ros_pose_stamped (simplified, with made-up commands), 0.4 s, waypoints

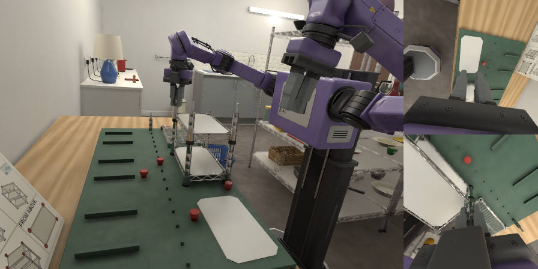R 590 -82 222, 0 0 -100, 86 -51 0, 16. L 443 388 323, 21 0 -98, 98 -1 21, 20. Base. Camera 771 807 407, -30 -90 -32, -95 28 10
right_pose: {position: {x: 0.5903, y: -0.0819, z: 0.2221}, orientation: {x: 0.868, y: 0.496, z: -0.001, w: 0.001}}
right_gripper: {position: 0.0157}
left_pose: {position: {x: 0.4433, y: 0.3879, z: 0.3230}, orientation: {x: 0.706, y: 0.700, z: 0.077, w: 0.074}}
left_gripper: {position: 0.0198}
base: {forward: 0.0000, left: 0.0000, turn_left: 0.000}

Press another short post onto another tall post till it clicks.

right_pose: {position: {x: 0.5904, y: -0.0827, z: 0.2047}, orientation: {x: 0.868, y: 0.497, z: -0.001, w: 0.001}}
right_gripper: {position: 0.0000}
left_pose: {position: {x: 0.4434, y: 0.3877, z: 0.3230}, orientation: {x: 0.706, y: 0.700, z: 0.077, w: 0.073}}
